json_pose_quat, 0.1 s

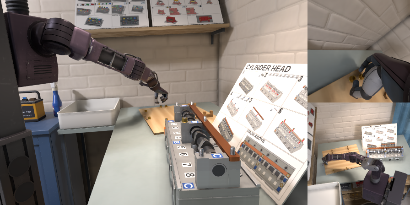R 681 -231 32, 0 0 -100, 92 -39 0, 14, tips 14 21 90, 14 58 92, 5 37 62, -9 34 55, -18 33 50. Base. Camera -408 -728 294, 87 44 -21, 44 -90 -5
{"arm": {"position": [0.681, -0.231, 0.032], "rotation": [0.001, 0.832, 0.555, 0.000], "gripper": 0.014, "thumb": [0.014, 0.021, 0.090], "index": [0.014, 0.058, 0.092], "middle": [0.005, 0.037, 0.062], "ring": [-0.009, 0.034, 0.055], "little": [-0.018, 0.033, 0.050]}, "base": [0.000, 0.000, 0.000]}

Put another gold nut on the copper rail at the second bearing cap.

{"arm": {"position": [0.680, -0.231, 0.028], "rotation": [0.000, 0.830, 0.558, 0.000], "little": [-0.018, 0.032, 0.050]}}
